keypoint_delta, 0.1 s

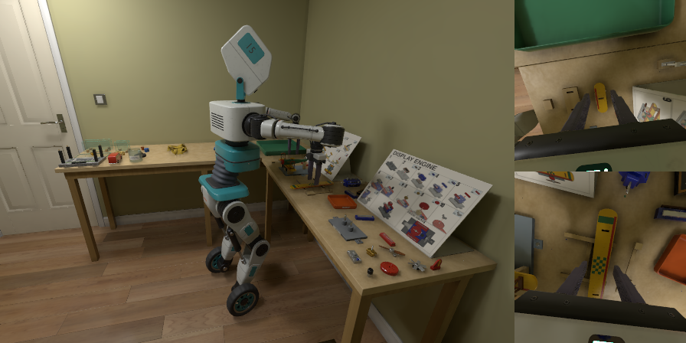R 322 520 1209, 0 100 0, 29 0 -96, 64. L 276 504 1679, 0 100 0, 98 0 22, 50. Base. Camera 563, 1 36 93, 100 -2 0

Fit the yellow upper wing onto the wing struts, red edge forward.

R499518499501500500501500500 L500500500
